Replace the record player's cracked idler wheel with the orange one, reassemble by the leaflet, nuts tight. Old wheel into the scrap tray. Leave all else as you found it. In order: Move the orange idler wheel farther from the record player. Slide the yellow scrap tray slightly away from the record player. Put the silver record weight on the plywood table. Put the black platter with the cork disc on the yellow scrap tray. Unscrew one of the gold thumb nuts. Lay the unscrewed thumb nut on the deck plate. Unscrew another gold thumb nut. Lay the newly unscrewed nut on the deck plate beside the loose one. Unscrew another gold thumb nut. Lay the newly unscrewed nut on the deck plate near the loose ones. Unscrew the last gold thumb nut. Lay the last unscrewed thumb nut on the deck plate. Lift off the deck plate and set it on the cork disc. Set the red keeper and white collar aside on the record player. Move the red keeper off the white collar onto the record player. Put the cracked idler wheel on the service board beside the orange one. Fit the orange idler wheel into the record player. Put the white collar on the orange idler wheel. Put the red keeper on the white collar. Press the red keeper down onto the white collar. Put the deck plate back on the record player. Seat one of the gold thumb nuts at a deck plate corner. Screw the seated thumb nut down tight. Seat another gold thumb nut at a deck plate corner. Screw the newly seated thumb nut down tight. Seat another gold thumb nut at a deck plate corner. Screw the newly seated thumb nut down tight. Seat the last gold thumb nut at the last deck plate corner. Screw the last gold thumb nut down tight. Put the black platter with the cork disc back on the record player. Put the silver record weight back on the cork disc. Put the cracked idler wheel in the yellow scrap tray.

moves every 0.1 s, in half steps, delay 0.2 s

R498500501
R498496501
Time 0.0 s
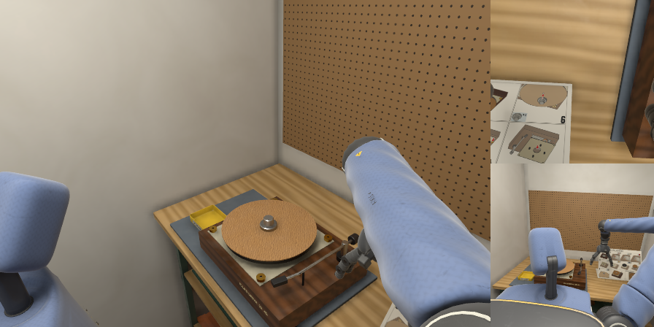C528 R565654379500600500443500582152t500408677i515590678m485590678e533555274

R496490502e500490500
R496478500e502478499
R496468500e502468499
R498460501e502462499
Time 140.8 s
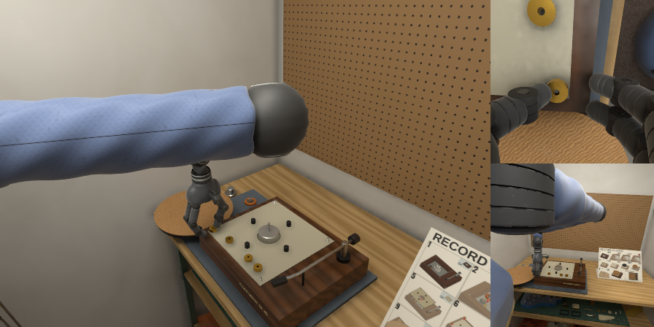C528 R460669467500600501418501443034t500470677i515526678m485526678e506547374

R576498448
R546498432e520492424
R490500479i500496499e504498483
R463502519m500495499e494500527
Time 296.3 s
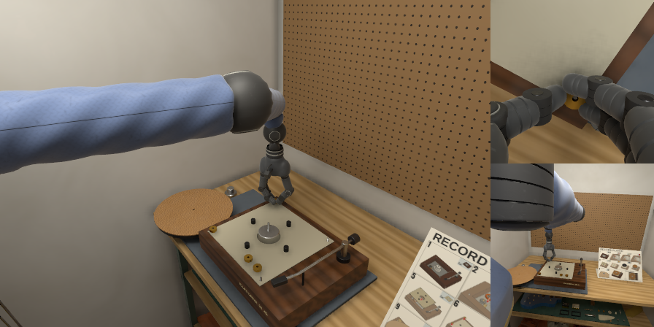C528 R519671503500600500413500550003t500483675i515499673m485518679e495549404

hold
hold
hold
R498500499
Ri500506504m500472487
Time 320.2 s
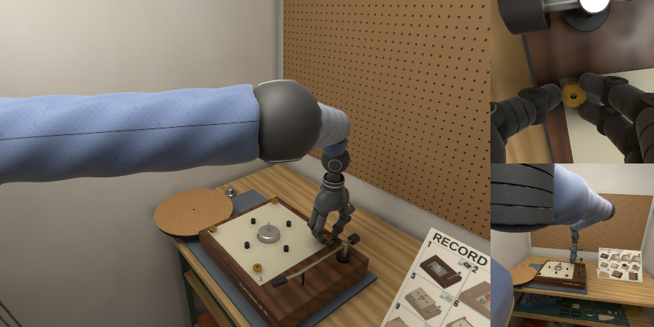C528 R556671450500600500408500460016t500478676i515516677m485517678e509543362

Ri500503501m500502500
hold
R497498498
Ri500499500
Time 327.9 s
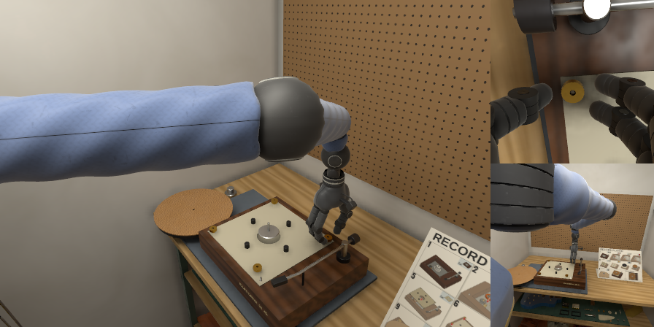C528 R556667449501600500411500455039t500469676i515531678m485529678e509542360

R422494462499494502500i500499500
R409500455499494502500t500501500i500499500
R402500455500494500500
R401500454500494500500
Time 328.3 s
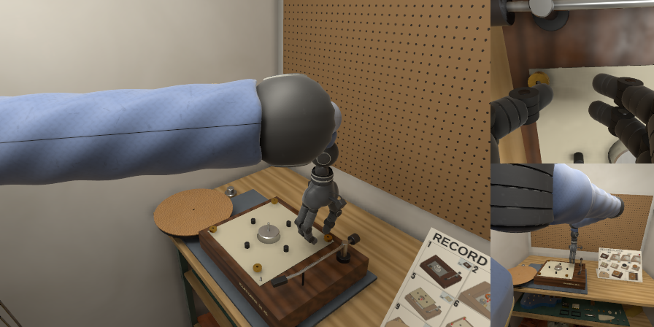C528 R545663443501600500413500451037t500469676i515529678m485528678e510539350

R401502454501494503500
R401502454501494503500
R401502454499494502500e497490454
R402502455499494502500
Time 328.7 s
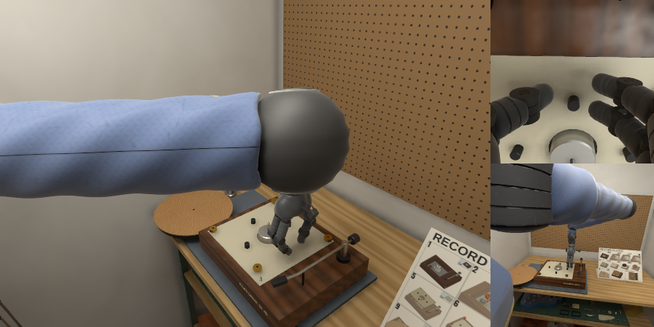C528 R524663434501600500415501447036t500470676i515529678m485528678e510539335

R413502460
R432508466499498504500
R454514479
R477522491
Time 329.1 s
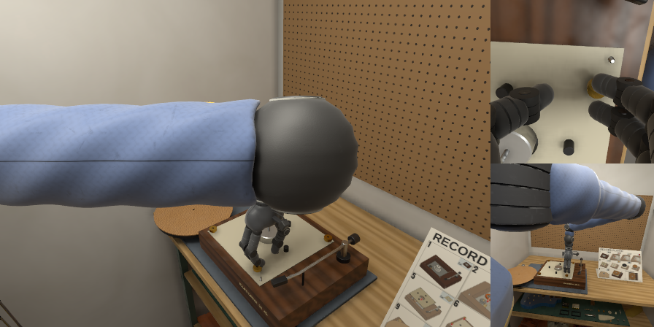C528 R505664425502600500417501444036t500470676i515529678m485528678e509538326

R491522499
R497514501
hold
hold
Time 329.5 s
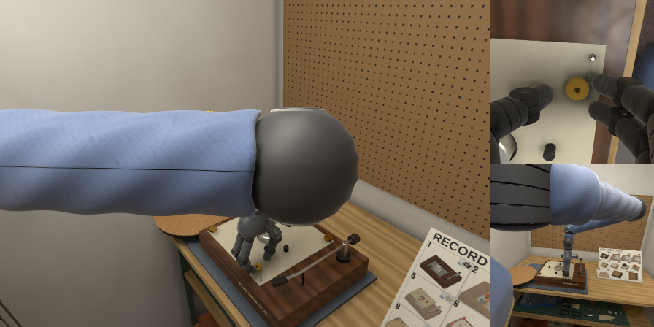C528 R501668423500600500417500444036t500470676i515529678m485528678e509540324

R495510497t500503500i500497500m500497500
R496522495t500504500i500495500m500495500
R497518498t500504500i500495500
Rt500504500i500495500m500495500
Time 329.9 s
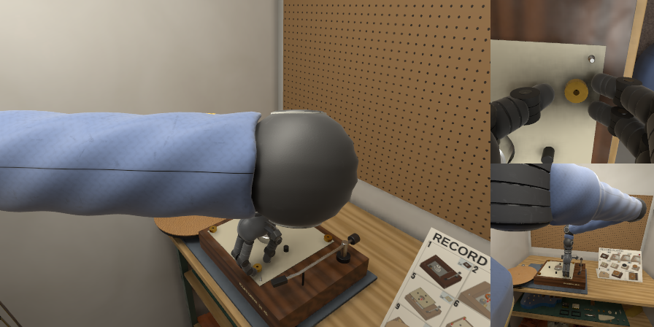C528 R501670422500600500417500444033t500471676i515527678m485527678e509541324

R496500499t500504500i500495500m500495500
R497500498t500504500i500495500m500495500e501494503
Rt500504500i500495500m500495500
Rt500504500i500495500m500495500
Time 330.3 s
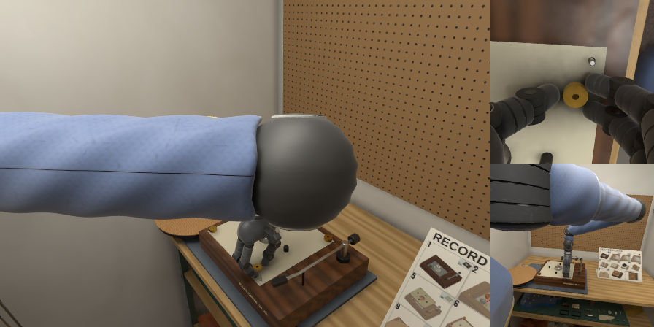C528 R501671422500600500417500444022t500476676i515521678m485521678e509542324

Rt500504500i500495500m500495500
Rt500504500i500495500m500495500
Rt500501500i500499500m500499500
Rt500505498i500497498m500496498
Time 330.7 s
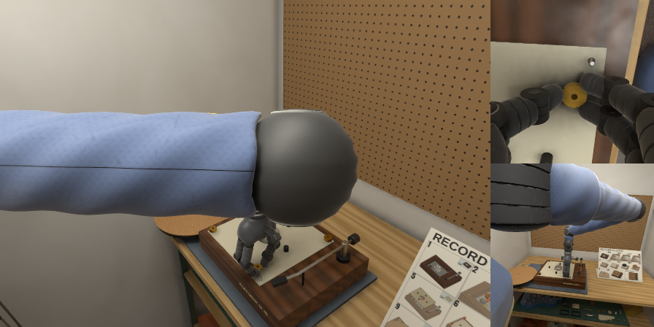C528 R501671422500600500417500444014t500480677i515516678m485517678e509541325

Rt500510496i500493497m500492497
Rt500514495i500490496m500489496
Rt500513495m500490496
R497498498m500489496
R496484495i500490497
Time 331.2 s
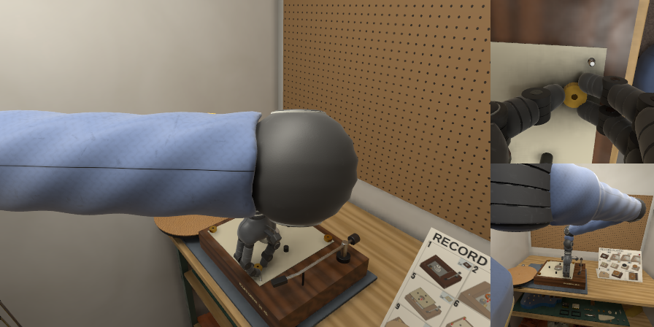C528 R501671422500600500417500444012t500481676i515515678m485516678e509541325

R495472487
R492480476
R493496468
R494502477
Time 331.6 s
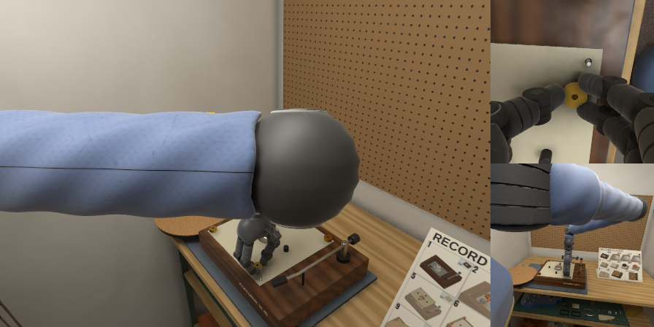C528 R501668421500600500417500444011t500482676i515515678m485516678e509540322

hold
hold
R497500501498500499500
hold
